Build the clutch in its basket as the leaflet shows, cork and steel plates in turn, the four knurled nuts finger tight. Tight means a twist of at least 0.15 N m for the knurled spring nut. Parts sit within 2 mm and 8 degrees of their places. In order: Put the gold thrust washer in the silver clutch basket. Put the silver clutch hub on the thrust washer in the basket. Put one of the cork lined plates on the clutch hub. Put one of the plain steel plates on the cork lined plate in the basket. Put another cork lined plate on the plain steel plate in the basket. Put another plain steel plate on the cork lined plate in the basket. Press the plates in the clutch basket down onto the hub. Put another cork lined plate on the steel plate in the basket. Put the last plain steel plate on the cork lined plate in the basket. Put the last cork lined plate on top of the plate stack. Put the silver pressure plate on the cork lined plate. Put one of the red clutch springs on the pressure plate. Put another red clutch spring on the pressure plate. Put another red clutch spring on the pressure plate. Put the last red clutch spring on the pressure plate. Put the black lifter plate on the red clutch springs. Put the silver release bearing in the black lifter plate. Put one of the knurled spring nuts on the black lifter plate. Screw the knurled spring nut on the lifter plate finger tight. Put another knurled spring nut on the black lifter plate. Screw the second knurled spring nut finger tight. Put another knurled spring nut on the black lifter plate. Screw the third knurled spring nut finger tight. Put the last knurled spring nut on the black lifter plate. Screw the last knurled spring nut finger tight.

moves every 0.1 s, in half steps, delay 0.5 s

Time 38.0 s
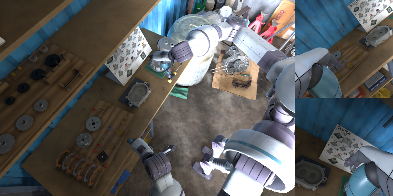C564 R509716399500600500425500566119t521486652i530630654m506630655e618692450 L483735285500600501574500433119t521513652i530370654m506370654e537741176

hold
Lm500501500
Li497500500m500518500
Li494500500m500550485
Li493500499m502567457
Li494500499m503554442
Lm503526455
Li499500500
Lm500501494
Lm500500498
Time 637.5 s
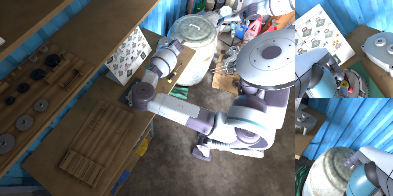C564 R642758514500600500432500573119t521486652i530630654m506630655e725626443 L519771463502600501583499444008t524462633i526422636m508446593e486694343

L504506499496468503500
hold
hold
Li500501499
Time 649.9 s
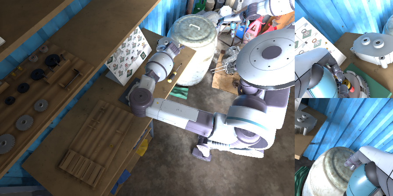C564 R642758514500600500432500573119t521486652i530630654m506630655e725626443 L518772463500600501553501415003t526459633i527426635m509444580e483696336

Lt500492496i502509496m500500499
Lt500498499i501502499m500500499
Lt500501500i500499500m500500501
Lm500500501
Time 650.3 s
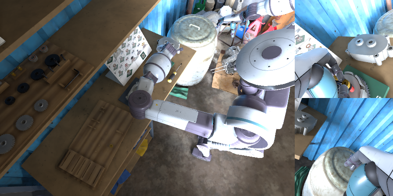C564 R642758514500600500432500573119t521486652i530630654m506630655e725626443 L518772463500600501540501408003t526459633i527426635m509444580e482696334

Lt500502500i499499500
Lt500502500i499499500
Lt500504500i499496500
hold
Li499496500
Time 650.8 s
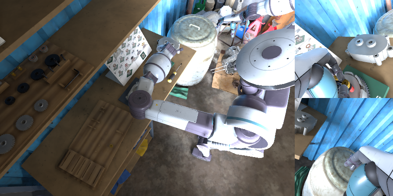C564 R642758514500600500432500573119t521486652i530630654m506630655e725626443 L518772463500600501540501408003t526459633i527425635m509444579e482697333

Li500499500m500501504
Lt499500500m500501508
L500494502m500502509
L500492500m500500507
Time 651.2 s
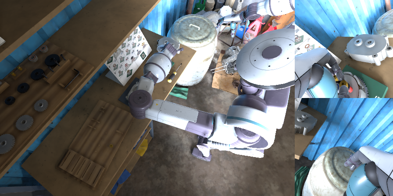C564 R642758514500600500432500573119t521486652i530630654m506630655e725626443 L519772463500600501540501408006t526461633i526424635m509444580e482697334

L500498500m500500505
L500506500
L500510500m500500502
L498510500
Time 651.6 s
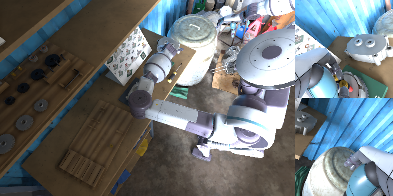C564 R642758514500600500432500573119t521486652i530630654m506630655e725626443 L519772463500600500540500408010t525463633i526420635m509445584e482697334

Lm500500501
Le500494502
hold
hold
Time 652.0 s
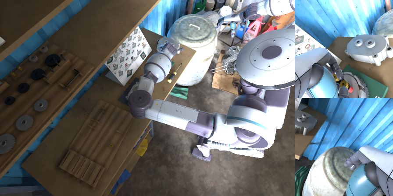C564 R642758514500600500432500573119t521486652i530630654m506630655e725626443 L519772463500600500540500408010t525463633i526420635m509446592e482697334

L500502500t499498500i500502500
Lt499496500i500505500
hold
Lt500501500i500505500
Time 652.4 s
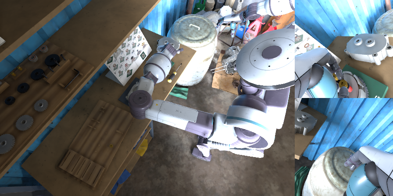C564 R642758514500600500432500573119t521486652i530630654m506630655e725626443 L519773463500600501540500408010t525463633i526420635m509446593e482697334

Lt500501499i500501499
Lt501493497i501507496m500500498
Lt502486494i503513493m500501496
Lt502483492i503517491
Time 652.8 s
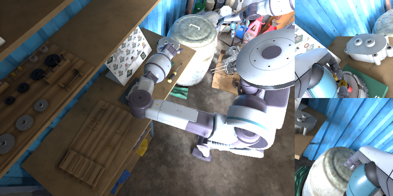C564 R642758514500600500432500573119t521486652i530630654m506630655e725626443 L519773463500600501540501408007t524461633i526422635m509446593e482697334

L500500500500506500500t502485493i503515492m500500496
L500502500500520500500t501487495i502513495m500500496
L498502500500534500500t501489496i502511496m500500496
L498502502500540500500t501488495i502512495m500500496
L498502502500542500500t501486494i503514493m500500496e496490487
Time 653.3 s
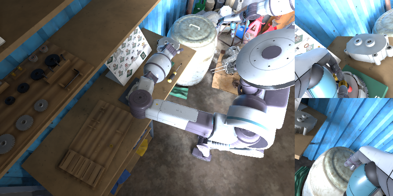C564 R642758514500600500432500573119t521486652i530630654m506630655e725626443 L519773463500600500540500408004t524460632i527425634m509446590e482697334

L498502502500544498500t500484492i503516491m500500496
L498502502502538498500t500483492i504517491m500500496
L500502502502522498500t499483492m500499497
L500502500
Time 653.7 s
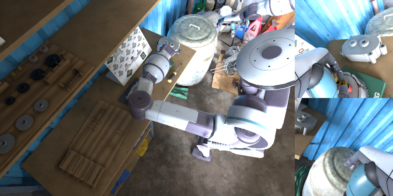C564 R642758514500600500432500573119t521486652i530630654m506630655e725626443 L519773463500600500524500403004t525460633i527425635m509446585e482696333

Li500517490m500498499
L500502500500502500500
hold
hold
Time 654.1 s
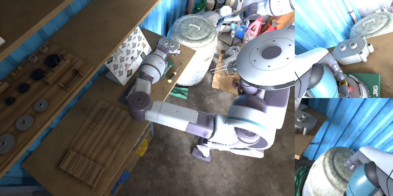C564 R642758514500600500432500573119t521486652i530630654m506630655e725626443 L518773464500600501497501400003t528459633i529425636m509446580e481695331

L496504501500516500500
L494504503500530500500e500502500
L494502501500526500500
L496502501
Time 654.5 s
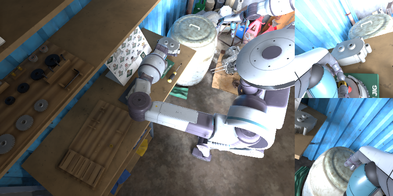C564 R642758514500600500432500573119t521486652i530630654m506630655e725626443 L519773464500600501495501400004t525459633i527425636m509444579e481695330

hold
hold
Lt499492496i502509495
Lt501500500i500501500
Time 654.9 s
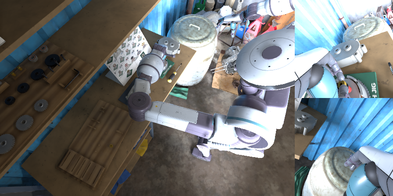C564 R642758514500600500432500573119t521486652i530630654m506630655e725626443 L519773464500600501484501401004t526459633i526425636m509444579e481696331

Lt500501500i500499500
hold
Lt499501500i500499500
Lt500501500i500499500
Lt499503500i499497500
Lt499504500
hold
Lt499503500
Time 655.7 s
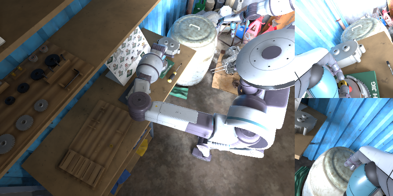C564 R642758514500600500432500573119t521486652i530630654m506630655e725626443 L519773464500600501480501402006t528460633i526424636m509444579e481696331

L498498500
L498492500
L500488500500490500500t499501501
L502490500500474500500t499500501m500500501
L502494498500456500500t499498501m500501507e500502500
L502498498500440500500t499498500i500500499m500500507e499554496
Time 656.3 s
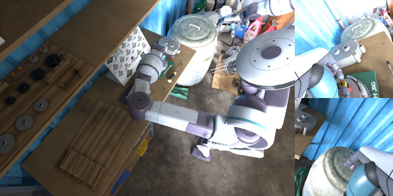C564 R642758514500600500432500573119t521486652i530630654m506630655e725626443 L519773464500600501480501402011t527464632i526420636m509444579e481696331

L500502498500434500500t499499500m500500507e503570504
L500506498500442500500t499500500m500500507
L500506500500456502500m500501506
L502512500498476502500m500501505
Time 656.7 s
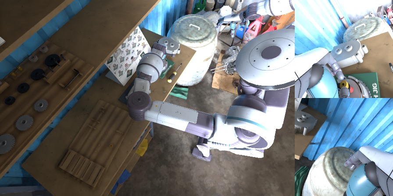C564 R642758514500600500432500573119t521486652i530630654m506630655e725626443 L518772464500600500488501401012t526465633i526420636m509444579e481694331

L500512500
L500508500
hold
hold
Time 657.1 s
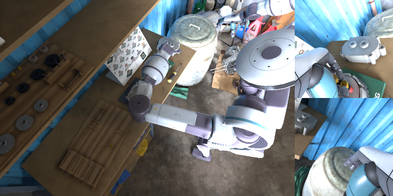C564 R642758514500600500432500573119t521486652i530630654m506630655e725626443 L518772463501600500530500405010t525463633i526420635m509445588e482704331

hold
Lt499498500i500502500
Lt499496500i500505500
Lt500496500
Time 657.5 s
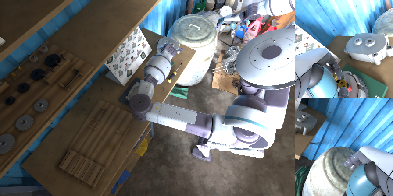C564 R642758514500600500432500573119t521486652i530630654m506630655e725626443 L519774463500600500540500408010t525463633i526420635m509446593e482705333

Lt500497500i500505500
Lt501498498i501504498
Lt501491495i502510494m500500497
Lt502485493i503515492m500501496
Lt501489495i502511494
